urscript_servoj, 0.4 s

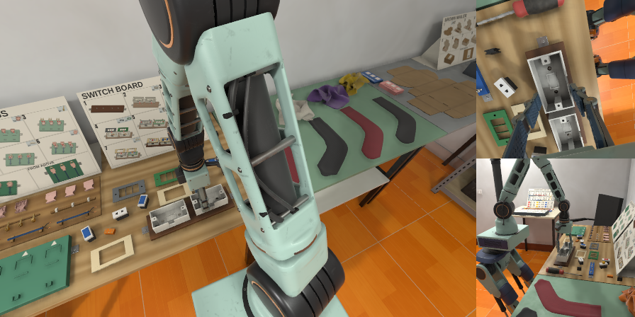R joints -18 23 -5 131 5 26 -83, 374 80 66, 0 0 -100, -100 -4 0, 62. Torso joints 334. Base. Camera -8 106 687, 60 -25 -76, -38 -93 0
servoj([-0.3129, 0.4051, -0.0934, 2.2929, 0.0798, 0.4502, -1.4550])
rq_move(141)
set_torso([0.334])
set_base([0.000, 0.000, 0.0000])

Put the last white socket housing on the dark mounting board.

servoj([-0.3068, 0.4329, -0.0866, 2.2943, 0.0835, 0.4198, -1.4584])
rq_move(158)
